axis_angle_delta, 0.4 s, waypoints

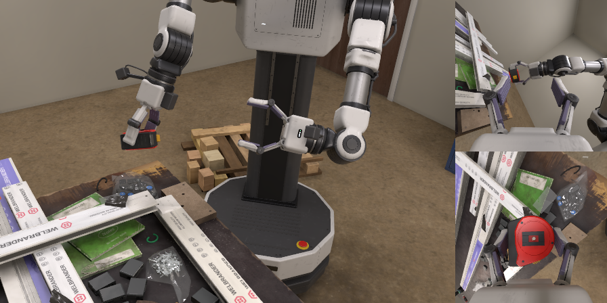R 691 -286 206, 35 -28 -90, -91 14 -40, 76. L 702 -44 288, 10 -98 19, -61 9 79, 77. Camera 1584 48 762, -84 -12 -53, -17 98 5

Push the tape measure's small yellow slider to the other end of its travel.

right position: 0.0 -8.8 -3.5; rotation: -0.36 0.44 0.82 17.7; gripper: 6.7
left position: -0.3 2.1 0.6; rotation: 0.04 0.11 -0.99 0.5; gripper: 9.6
